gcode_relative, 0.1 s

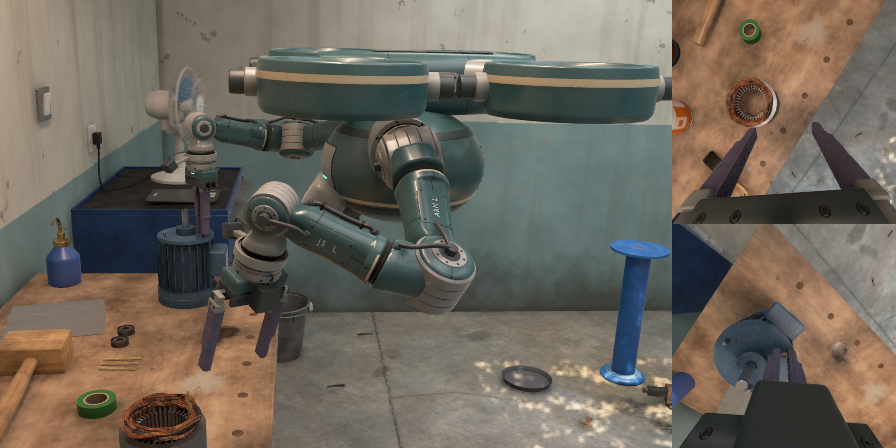R 397 -295 178, 0 0 -100, -59 81 0, 10. L 277 348 178, 24 -19 -95, -80 -59 -8, 80. Camera 201 1247 612, -6 -96 -26, -100 6 2

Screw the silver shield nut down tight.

T1 G91 G1 X0.0 Y0.0 Z0.0 A0.0 B0.0 C6.9 S24.7
